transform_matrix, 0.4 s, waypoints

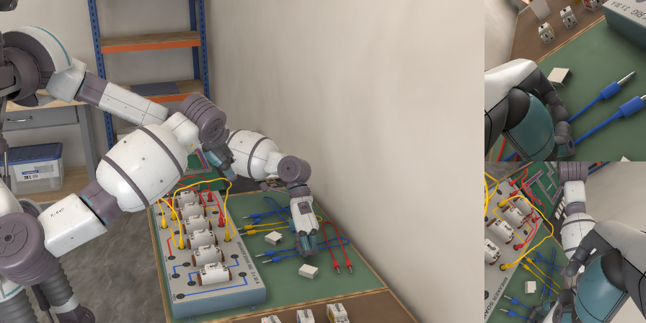R 665 2 306, 37 25 -89, -42 90 8, 11, tips 24 36 133, 26 81 135, 8 54 92. L 832 137 -1, 2 -3 -100, -50 86 -4, 0, tips 24 -46 134, 27 -67 135, 8 -54 93. Base. Camera 1005 -1167 843, -24 89 -38, 97 24 -4
right matrix: -0.825 -0.425 0.374 0.665 -0.350 0.902 0.253 0.002 -0.444 0.078 -0.892 0.306; gripper: 0.011; thumb: 0.024 0.036 0.133; index: 0.026 0.081 0.135; middle: 0.008 0.054 0.092
left matrix: -0.864 -0.503 0.018 0.832 -0.503 0.863 -0.032 0.137 0.001 -0.037 -0.999 -0.001; gripper: 0.000; thumb: 0.024 -0.046 0.134; index: 0.027 -0.067 0.135; middle: 0.008 -0.054 0.093
base: 0.000 0.000 0.000

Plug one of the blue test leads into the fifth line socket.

right matrix: -0.824 -0.425 0.375 0.711 -0.354 0.903 0.245 -0.019 -0.442 0.069 -0.894 0.237; middle: 0.008 0.055 0.092
left matrix: -0.864 -0.503 0.017 0.832 -0.503 0.864 -0.033 0.137 0.002 -0.037 -0.999 -0.002; thumb: 0.024 -0.049 0.133; index: 0.028 -0.065 0.135
